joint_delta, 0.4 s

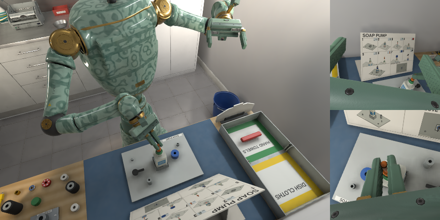R joints 44 42 -58 121 46 -91 -96, 503 -159 1037, 71 12 -70, 15 -99 -1, 9. L joints 42 57 -14 127 -117 54 -7, 486 196 1335, 70 -70 -15, -70 -71 4, 110. Torso joints 433. Base. Camera 796 -340 1670, -51 39 -77, 64 77 -3

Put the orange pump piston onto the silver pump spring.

R497500498499494504500498 L500500500500500500499500
